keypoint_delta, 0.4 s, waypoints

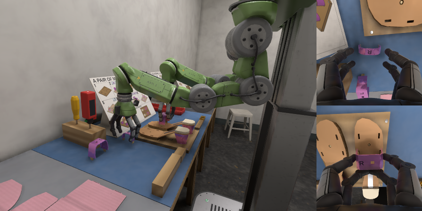R 57 275 788, 1 100 0, 42 0 91, 56, tips 18 -35 146, 18 37 146, -18 5 140, -18 -5 140. L -130 303 634, 0 100 1, 86 1 -51, 72, tips 18 44 147, 18 -44 146, -18 -44 146, -18 44 146. Base. Camera 347, 1 26 97, 100 -4 0

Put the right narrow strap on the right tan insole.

R500505500507501513495501487t500537486i500448477m500478485r500522486 L501510500503500498495500502t500500500i500500500m500500500r500500501 B500500500
